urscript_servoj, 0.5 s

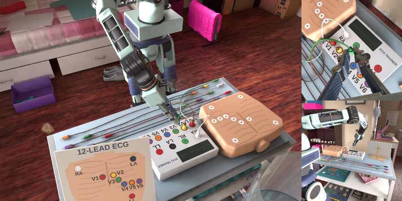R joints 62 76 66 69 143 -59 107, 643 -195 183, 28 45 -85, 88 -48 3, 13. Torso joints 417. Base. Camera 1157 -542 860, -65 31 -69, 43 90 0
servoj([1.0770, 1.3262, 1.1568, 1.2049, 2.5030, -1.0320, 1.8603])
rq_move(231)
set_torso([0.417])
set_base([0.000, 0.000, 0.0000])

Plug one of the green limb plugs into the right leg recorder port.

servoj([0.9853, 1.5367, 1.2179, 1.0088, 2.4571, -1.0559, 1.8252])
rq_move(255)
set_torso([0.416])
